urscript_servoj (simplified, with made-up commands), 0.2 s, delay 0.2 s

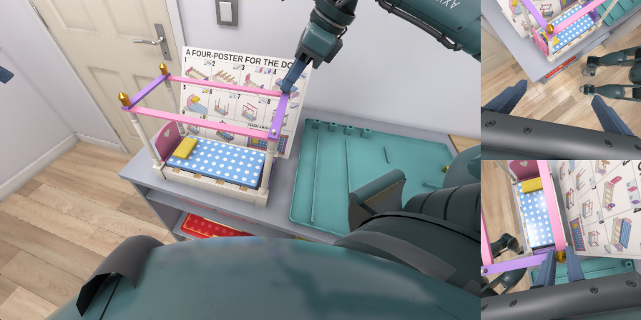R joints 112 78 -88 115 -74 88 -6, 414 -311 286, 26 25 -93, 72 -70 1, 17. L joints 113 45 -88 83 -55 93 130, 487 179 353, -3 -44 -90, -100 7 0, 110. Torso joints 391. Base. Head -27 49. Camera 99 -35 495, 58 -29 -76, -45 -89 0
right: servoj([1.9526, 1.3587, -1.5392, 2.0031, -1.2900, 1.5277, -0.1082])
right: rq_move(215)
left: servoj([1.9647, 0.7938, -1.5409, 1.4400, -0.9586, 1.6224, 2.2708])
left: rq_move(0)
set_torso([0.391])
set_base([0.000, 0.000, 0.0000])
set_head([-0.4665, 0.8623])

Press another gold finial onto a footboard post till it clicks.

right: servoj([1.9382, 1.3652, -1.5446, 2.0047, -1.2994, 1.5131, -0.1172])
right: rq_move(254)
left: servoj([1.9638, 0.7926, -1.5413, 1.4387, -0.9590, 1.6222, 2.2704])
set_head([-0.4639, 0.8622])
